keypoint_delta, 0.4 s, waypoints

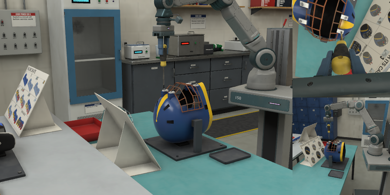R 77 129 1539, -1 100 1, -61 0 -80, 31. Base. Camera 1331, 0 22 98, 100 1 0

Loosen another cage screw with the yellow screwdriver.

R506500501511500459490499541 B500500500
